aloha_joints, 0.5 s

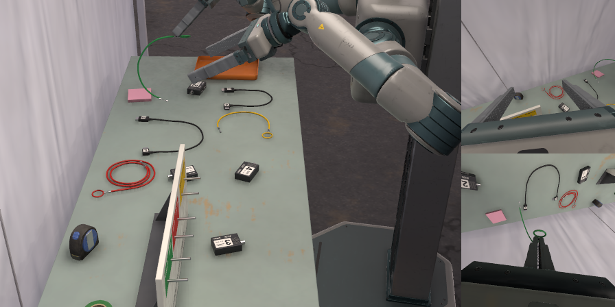R joints 68 22 -45 121 -127 95 74, 644 -7 277, 59 46 -66, -17 88 45, 3. L joints 74 111 -37 138 90 -60 -143, 440 480 418, 86 -3 -51, -4 -100 0, 128. Torso joints 643. Base. Camera 97 1801 1055, 18 -82 -54, -98 -21 -1
[1.290, 1.938, -0.641, 2.409, 1.576, -1.042, -2.495, 1.00, 1.195, 0.392, -0.788, 2.107, -2.220, 1.656, 1.298, 0.03, 0.643, 0.000, 0.000, 0.000]

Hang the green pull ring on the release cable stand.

[1.290, 1.938, -0.642, 2.408, 1.575, -1.042, -2.495, 1.00, 1.162, 0.425, -0.683, 2.130, -2.113, 1.579, 1.284, 0.00, 0.643, 0.000, 0.000, 0.000]
